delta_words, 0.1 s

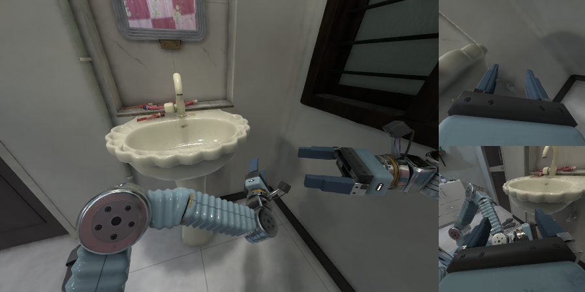R 201 210 272, -95 11 30, 29 -4 96, 94. L 148 359 450, 20 -9 97, 54 84 -4, 57. Camera 1041, 0 51 86, 100 0 0

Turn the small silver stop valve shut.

R right 1 down 22 tipaway 0 L down 22
